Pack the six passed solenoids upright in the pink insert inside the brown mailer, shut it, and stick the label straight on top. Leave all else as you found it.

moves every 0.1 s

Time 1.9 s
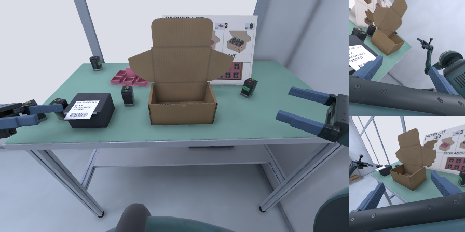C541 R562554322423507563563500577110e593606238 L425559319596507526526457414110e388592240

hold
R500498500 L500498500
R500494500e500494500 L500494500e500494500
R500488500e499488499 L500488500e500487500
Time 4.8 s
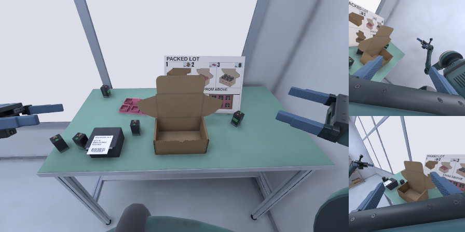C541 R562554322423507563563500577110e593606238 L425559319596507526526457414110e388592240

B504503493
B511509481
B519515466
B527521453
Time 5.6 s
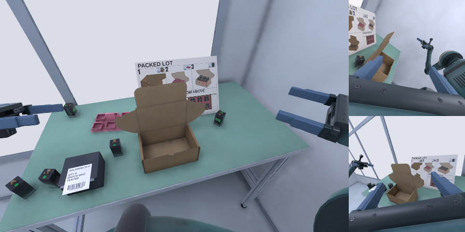C542 R562554322423507563563500577110e595606239 L426559319596507526526457414110e390592235

B542530427
B540528431
B536526438
B529522449
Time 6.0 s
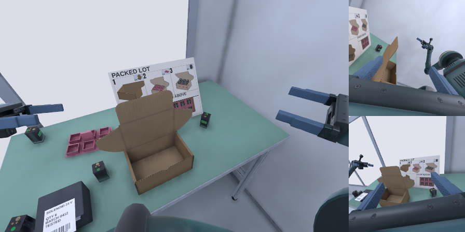C542 R562554322423507563563500577110e595606238 L426559319596507526526456414110e389592236

B521516462
B513510476
B505504490
hold
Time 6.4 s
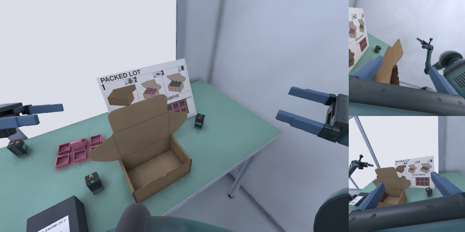C542 R562554322423507563563500577110e593606238 L425559319596507526526457414110e388592240

hold
hold
hold
hold
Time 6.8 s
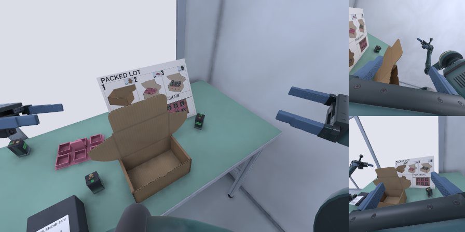C542 R562554322423507563563500577110e593606238 L425559319596507526526457414110e388592240

hold
L495508504500500504460
L490518508501501508460
L484528513502502512460
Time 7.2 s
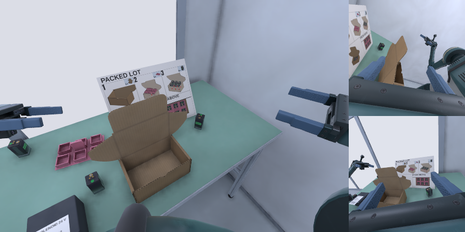C541 R562554322423507563563500577110e593606238 L423563320596512525528459413099e387590241

L480535516502502516460
L477539518502502518460
L477540518502502519460
L476541518502502519464
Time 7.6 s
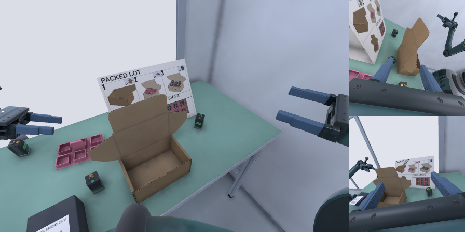C541 R562554322423507563563500577110e593606238 L413581329590538523535471411059e385585247

L476540518502501519500
L475541519502501519500
L475540519503502519500
L475540519503502519500
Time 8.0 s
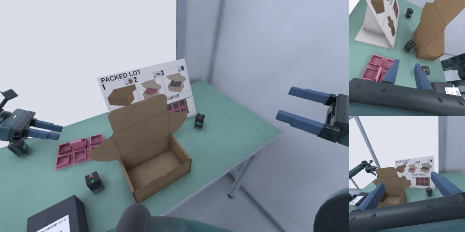C541 R562554322423507563563500577110e593606238 L402599337576561522539484409036e384579254

L475540519502502519500
L476538519502501519500
L477534518502501517500
L482527514502501513500
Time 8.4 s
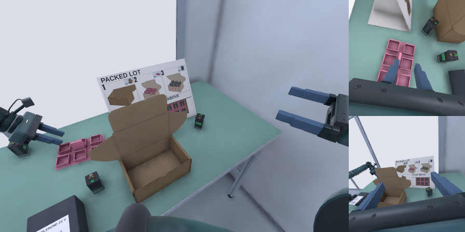C541 R562554322423507563563500577110e593606238 L392614344559577522539496408036e387575262

L488518509502501509500
L495509505501500505500
L498503502
hold
L500500500
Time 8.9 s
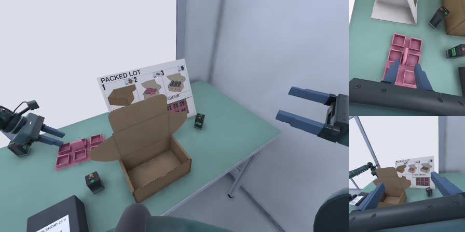C541 R562554322423507563563500577110e593606238 L389618346555581523538500408036e388574264

L501501501
L505508504
L511516507
L516523509
